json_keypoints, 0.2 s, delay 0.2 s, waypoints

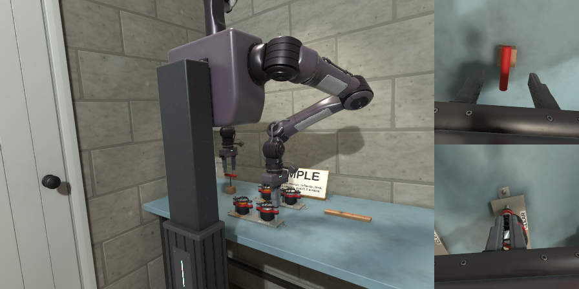R 239 -91 89, 0 0 -100, -99 10 0, 7. L 456 312 139, 0 0 -100, -100 -1 0, 65. Base. Camera -600 -560 439, 74 67 -11, 66 -75 -7
{"right": {"points": [239.0, -90.1, 209.2, 252.7, -92.0, 89.2, 225.5, -89.1, 89.1]}, "left": {"points": [456.0, 312.5, 259.2, 414.0, 311.9, 139.0, 498.6, 312.4, 139.3]}, "base": [0.0, 0.0, 0.000]}

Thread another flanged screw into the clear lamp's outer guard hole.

{"right": {"points": [240.3, -88.8, 208.4, 248.5, -101.2, 88.5, 233.7, -78.2, 88.2]}, "left": {"points": [456.9, 312.0, 258.8, 414.4, 311.9, 138.9, 498.9, 312.4, 138.8]}, "base": [0.0, 0.0, -0.001]}
